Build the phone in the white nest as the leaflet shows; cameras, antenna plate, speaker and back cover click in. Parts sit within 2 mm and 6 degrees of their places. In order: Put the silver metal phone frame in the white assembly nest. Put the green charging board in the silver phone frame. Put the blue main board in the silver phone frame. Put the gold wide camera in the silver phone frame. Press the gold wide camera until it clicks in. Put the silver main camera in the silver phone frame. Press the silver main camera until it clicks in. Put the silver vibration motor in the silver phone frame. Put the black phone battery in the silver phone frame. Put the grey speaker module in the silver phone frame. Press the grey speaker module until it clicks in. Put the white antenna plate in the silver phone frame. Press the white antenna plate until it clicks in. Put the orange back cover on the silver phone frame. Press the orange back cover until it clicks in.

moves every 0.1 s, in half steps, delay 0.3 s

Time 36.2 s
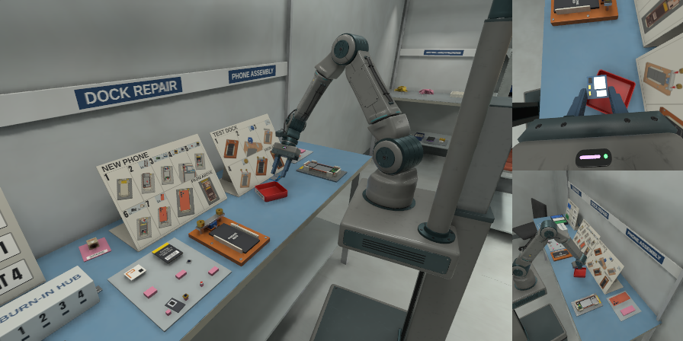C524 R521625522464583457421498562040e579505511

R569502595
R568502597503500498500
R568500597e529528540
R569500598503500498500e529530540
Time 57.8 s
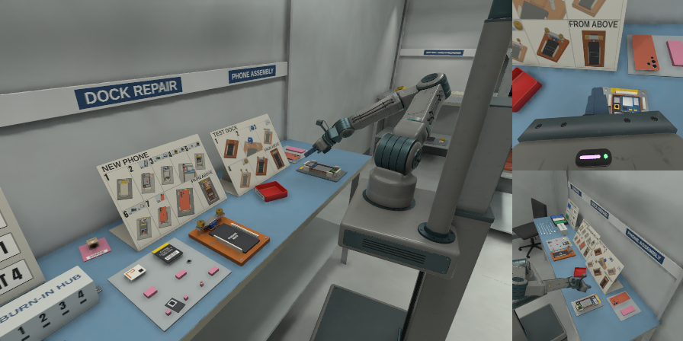C524 R557624573436569534545498589000e664538526

R433498425498464487528e331408472
R431498419499464488500e356438471
R426502412499464488500e374458473
R423502410499466488500e384470470
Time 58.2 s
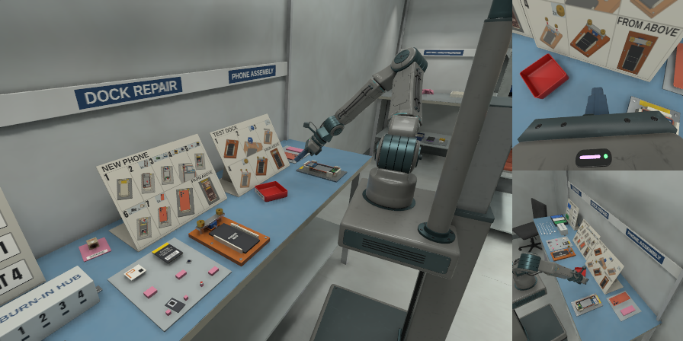C524 R543625559435575514519498598000e635516527

R424502409501466487500e391476466
R427500410501468487500e400480464
R429500409500472490500e410486464
R429502409501478492500e421492466
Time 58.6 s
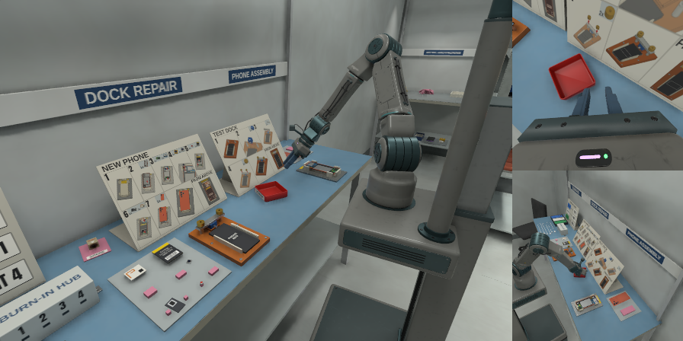C524 R528625542440580499495498600028e609506521

R429502409502480493500
R429500409501482494500
R430500407501482494500
R433500408500488497500
